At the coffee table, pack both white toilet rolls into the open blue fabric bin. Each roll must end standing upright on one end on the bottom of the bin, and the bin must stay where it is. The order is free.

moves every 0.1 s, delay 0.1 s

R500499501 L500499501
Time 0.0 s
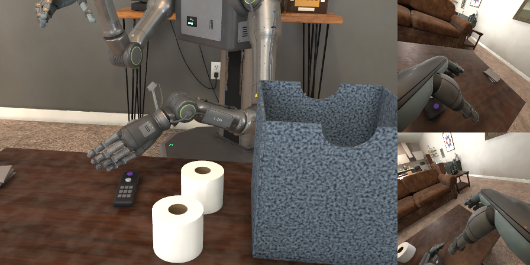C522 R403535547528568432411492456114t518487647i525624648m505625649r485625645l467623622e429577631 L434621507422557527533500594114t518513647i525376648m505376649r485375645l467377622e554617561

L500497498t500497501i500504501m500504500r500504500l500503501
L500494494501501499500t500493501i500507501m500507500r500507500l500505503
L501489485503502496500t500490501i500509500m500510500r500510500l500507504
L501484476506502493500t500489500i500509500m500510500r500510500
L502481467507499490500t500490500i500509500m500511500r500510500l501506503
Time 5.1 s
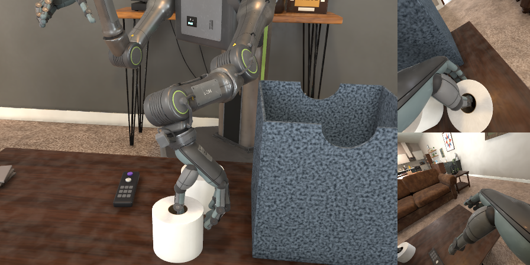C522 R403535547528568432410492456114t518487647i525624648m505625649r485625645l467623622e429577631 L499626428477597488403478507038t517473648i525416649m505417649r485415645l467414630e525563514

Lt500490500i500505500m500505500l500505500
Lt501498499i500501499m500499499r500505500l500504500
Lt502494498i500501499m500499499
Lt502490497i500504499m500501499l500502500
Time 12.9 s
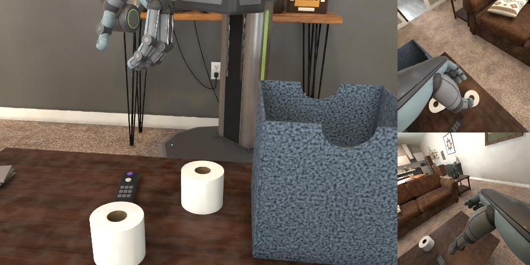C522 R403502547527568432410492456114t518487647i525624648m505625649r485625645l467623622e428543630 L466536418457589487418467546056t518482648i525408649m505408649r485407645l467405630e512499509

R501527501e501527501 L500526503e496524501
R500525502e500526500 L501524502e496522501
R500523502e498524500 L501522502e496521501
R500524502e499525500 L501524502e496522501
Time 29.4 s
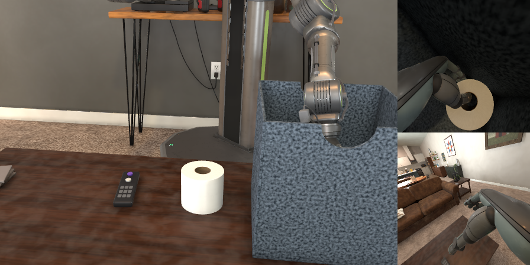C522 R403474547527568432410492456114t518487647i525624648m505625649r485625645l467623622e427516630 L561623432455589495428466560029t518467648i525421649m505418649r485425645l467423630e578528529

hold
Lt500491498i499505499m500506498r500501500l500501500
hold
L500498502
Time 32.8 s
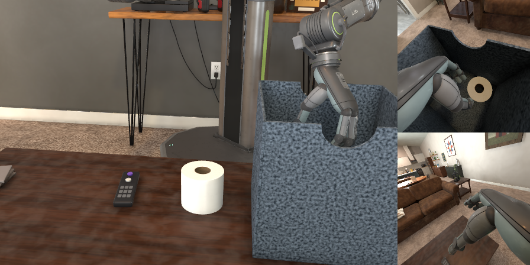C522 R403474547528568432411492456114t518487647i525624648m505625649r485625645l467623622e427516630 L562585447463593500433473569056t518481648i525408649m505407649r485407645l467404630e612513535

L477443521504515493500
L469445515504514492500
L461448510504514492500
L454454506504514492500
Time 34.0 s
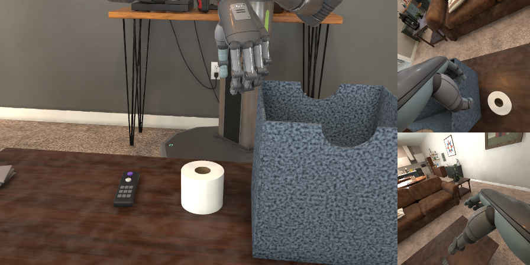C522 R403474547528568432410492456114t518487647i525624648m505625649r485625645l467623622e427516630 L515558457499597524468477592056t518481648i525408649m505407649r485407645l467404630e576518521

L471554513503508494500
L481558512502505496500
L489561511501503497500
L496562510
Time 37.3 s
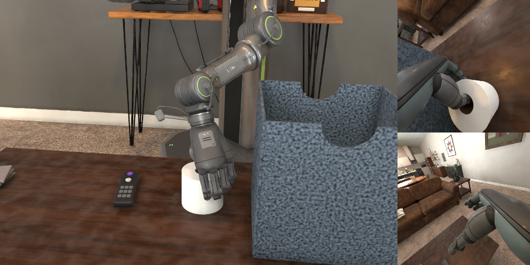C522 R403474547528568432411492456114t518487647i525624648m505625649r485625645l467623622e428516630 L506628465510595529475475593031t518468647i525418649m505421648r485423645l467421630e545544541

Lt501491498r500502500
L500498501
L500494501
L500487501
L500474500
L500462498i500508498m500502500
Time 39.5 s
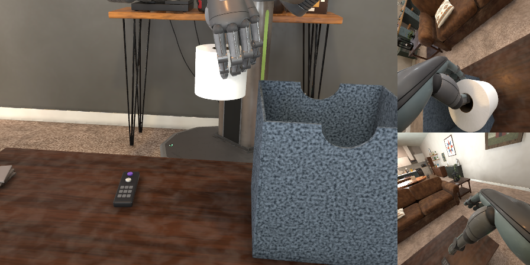C522 R403474547528568432411492456114t518487647i525624648m505625649r485625645l467623622e427516630 L515544447512596527487475596029t518467647i525419649m505422648r485425645l467422630e566510514

L562481494
L565489496
L566496498
L566501499
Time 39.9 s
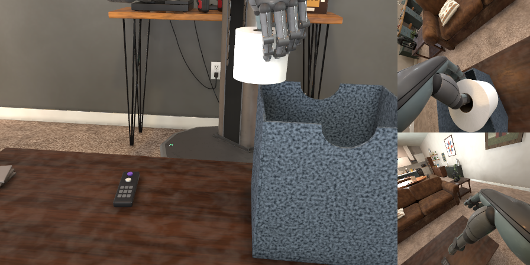C522 R403474547528568432411492456114t518487647i525624648m505625649r485625645l467623622e427516630 L536537443513595527487474596029t518467647i525419649m505422648r485425645l467422630e586498514

L565504500
L565506501
L565507502
L563508503
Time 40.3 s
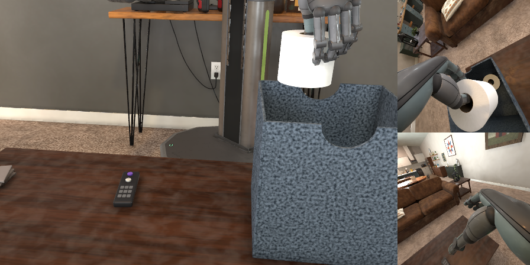C522 R403474547528568432411492456114t518487647i525624648m505625649r485625645l467623622e427516630 L560539443513595528487474596029t518467647i525419649m505422648r485425645l467422630e606485519

L557507504
L548506503
L535504503
L523502503
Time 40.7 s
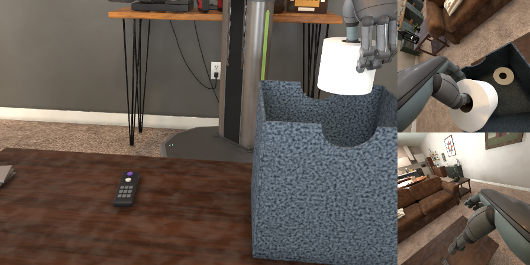C522 R404473547528568432411492456114t518487647i525624648m505625649r485625645l467623622e427516630 L580542443513595528487474596029t518467647i525419649m505422648r485425645l467422630e619472525

L512500502
Lt500493499m500502499l500501500
L501498502
hold
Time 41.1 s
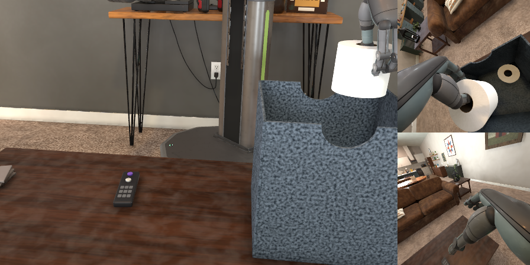C522 R403474547528568432411492456114t518487647i525624648m505625649r485625645l467623622e427516630 L586543443513595528487474596029t518467647i525419649m505422648r485425645l467422630e621469527

hold
Lt501491498i499508498r500501500
hold
L501498501
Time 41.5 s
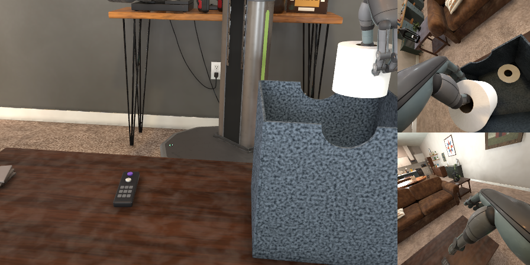C522 R403474547528568432411492456114t518487647i525624648m505625649r485625645l467623622e427516630 L586543443513595528487474596029t518468648i525420649m505423648r485425645l467423630e622468527

L501499501
hold
hold
hold
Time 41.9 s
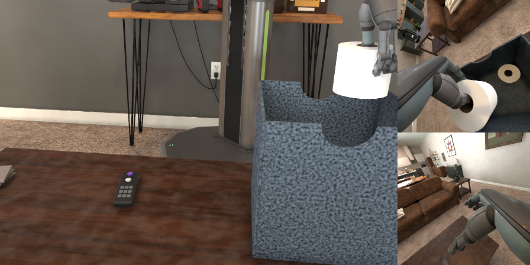C522 R403474547528568432411492456114t518487647i525624648m505625649r485625645l467623622e427516630 L587543443513595528487474596028t518468648i524420649m505423648r485426645l467423630e622469527

L500502502
L500509502
L500521502
L501532502
L501545502
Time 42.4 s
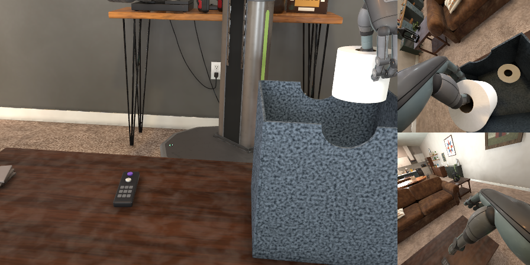C522 R403474547528568432411492456114t518487647i525624648m505625649r485625645l467623622e427516630 L586547443513595527487474596028t518467648i524420649m505423648r485426645l467423630e621473527

L500554502
L499559502
L500561501
L500562501
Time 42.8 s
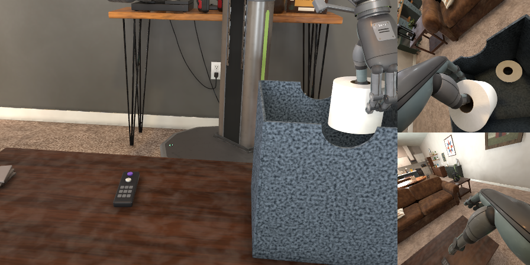C522 R403474547528568432411492456114t518487647i525624648m505625649r485625645l467623622e427516630 L587566443513595528487474596028t518467648i524420649m505423648r485426645l467423630e618490528

L500562502499500499500
L500562502
L500562502
L500562501
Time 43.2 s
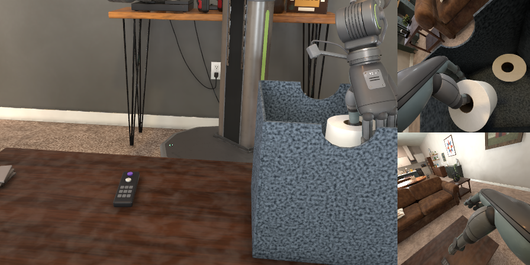C522 R403474547528568432410492456114t518487647i525624648m505625649r485625645l467623622e427516630 L587588443513595528487473596028t518467648i524420649m505423648r485426645l467423630e610508531

L500562502
L500558501
L500552502
L500541501
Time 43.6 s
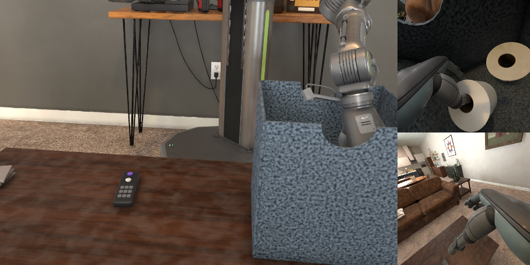C522 R403474547527568432410492456114t518487647i525624648m505625649r485625645l467623622e427516630 L586611443513595528487473595028t518467648i524420649m505423648r485426645l467423630e596522531

L501531501
L501520501
L501511502
L501504502
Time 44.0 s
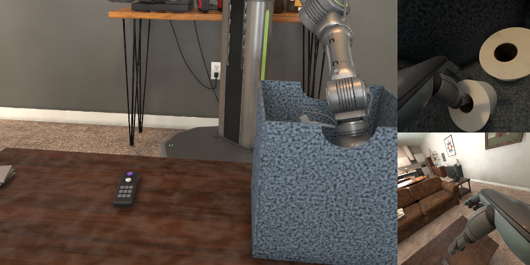C522 R403474547528568432410492456114t518487647i525624648m505625649r485625645l467623622e427516630 L586625443513595528487473596028t518467648i524420649m505423648r485426645l467423630e583526529

hold
hold
hold
hold
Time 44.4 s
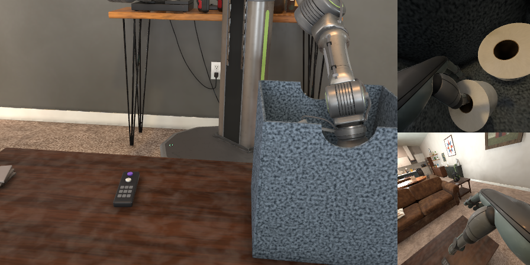C522 R403474547528568432411492456114t518487647i525624648m505625649r485625645l467623622e427516630 L587627443514595527487474596028t518467648i524420649m505423648r485426645l467423630e581526528

hold
L500497501
hold
L499496501
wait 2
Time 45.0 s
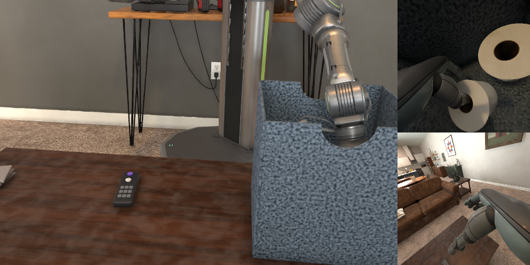C522 R403474547528568432411492456114t518487647i525624648m505625649r485625645l467623622e427516630 L586627443513595527487474596028t517467648i524420649m505423648r485426645l467423630e581526528

hold
Lt501494499i500506499
Lt500498500i500502500m500501500
Lt500501500i500499500m500499500
Lr500499500l500499500
Lt500501500i500499500m500499500r500498500l500498500
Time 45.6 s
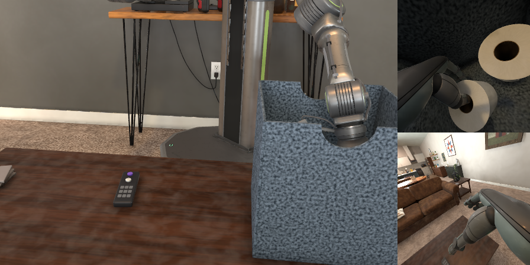C522 R403474547528568432411492456114t518487647i525624648m505625649r485625645l467623622e427516630 L586626443514595527487474596030t517469648i525419649m505422648r485426645l467423630e581526528

L500496502i500499500m500498500r500498500l500498500
L500492502t500503500i500497500m500497500r500496500l500496500
L500486502t500507500i500493500m500493501r500492500l500492500
L500476503t500510500i500491500m500490501r500486500l500487500
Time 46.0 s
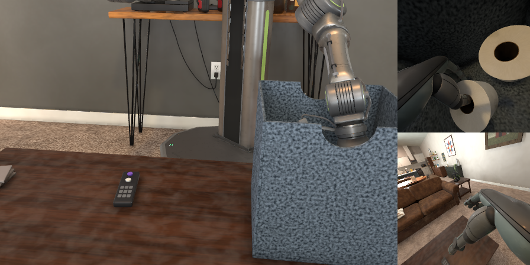C522 R403474547528568432411492456114t518487647i525624648m505625649r485625645l467623622e427516630 L586625443514595527487474596036t517471648i525416649m505419648r485422645l467419630e582526528

L500466503t501509500i500492500m500490501r500488500l500487500
L498456504499501500500i500497500r500491500
L494450505499502499500m500497500
L488450507496504497500
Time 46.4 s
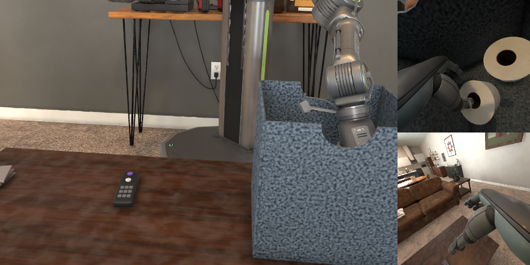C522 R403474547528568432411492456114t518487647i525624648m505625649r485625645l467623622e427516630 L586613443514595526487476596055t518481648i525408649m505408649r485408645l467405630e594524532

L483453508493508494500
L480458510490510492500
L479460511489512491500
L479462512488513491500
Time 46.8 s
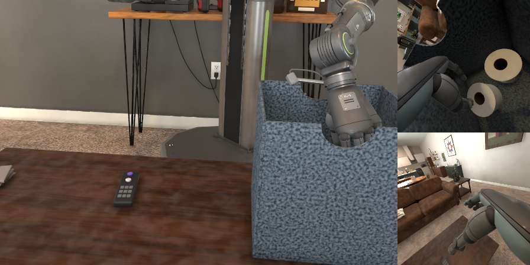C522 R403474547528568432411492456114t518487647i525624648m505625649r485625645l467623622e427516630 L580597445524596515495486599056t518481648i525408649m505408649r485407645l467405630e607519536

L481462511487514490500
L484463511487514490500
L488463511487513490500
L491462511487513490500
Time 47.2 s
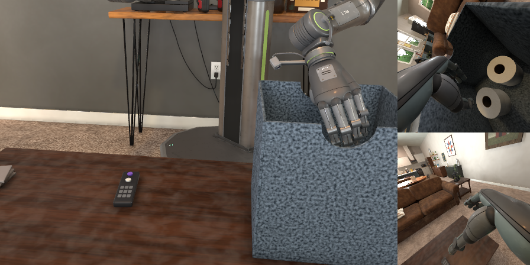C522 R403474547528568432411492456114t518487647i525624648m505625649r485625645l467623622e427516630 L575584448536593494511502599056t518481648i525408649m505408649r485407645l467405630e615516540

L493462511486513490500
L494463511486513491500
L495465512485512491500
L495465511485512490500
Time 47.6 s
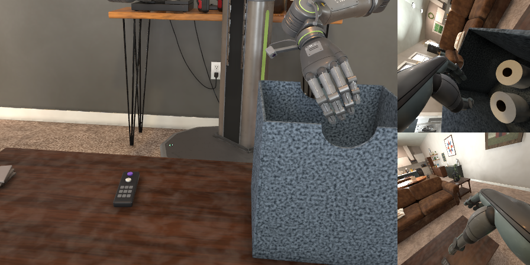C522 R403474547528568432411492456114t518487647i525624648m505625649r485625645l467623622e427516630 L572571451544585471528517594056t518481648i525408649m505408649r485407645l467405630e622512543

L495466512485512490500
L496465512485512490500
L496465512485512490500
L497464512486511491500
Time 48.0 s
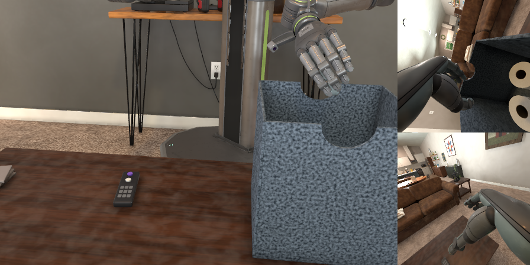C522 R403474547528568432411492456114t518487647i525624648m505625649r485625645l467623622e427516630 L571558454547572450544530585056t518481648i525408649m505408649r485407645l467405630e629507547

L497464511489509493500
L498468509493506495500
L499476506496503497500
L500485504
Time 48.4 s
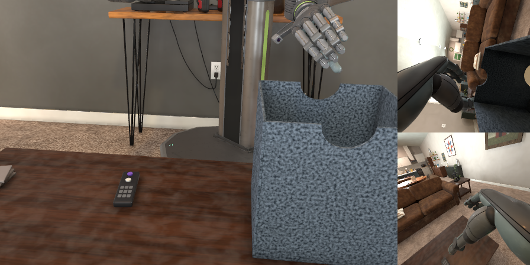C522 R403473547528568432411492456114t518487647i525624648m505625649r485625645l467623622e427516630 L570546457547561436555536575056t518481648i525408649m505408649r485407645l467405630e634499548

hold
hold
hold
hold
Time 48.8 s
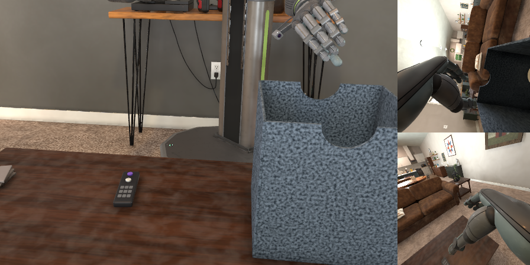C522 R403474547528568432411492456114t518487647i525624648m505625649r485625645l467623622e427516630 L570544457547560436556536575056t518481648i525408649m505408649r485407645l467405630e635495546

hold
hold
hold
hold
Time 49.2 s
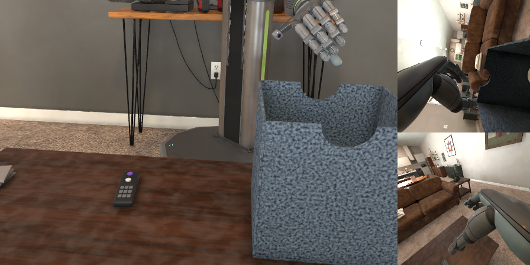C522 R403474547528568432411492456114t518487647i525624648m505625649r485625645l467623622e427516630 L570544457547560436556536575056t518481648i525408649m505408649r485407645l467405630e635495546

hold
hold
hold
hold
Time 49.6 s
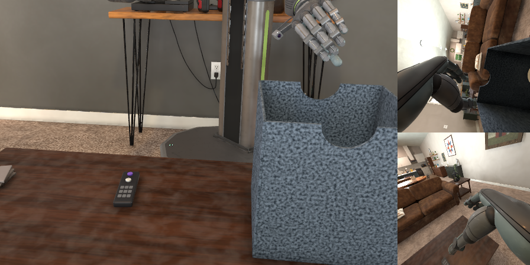C522 R403474547528568432411492456114t518487647i525624648m505625649r485625645l467623622e427516630 L570544457547560436556536575056t518481648i525408649m505408649r485407645l467405630e635495546

done
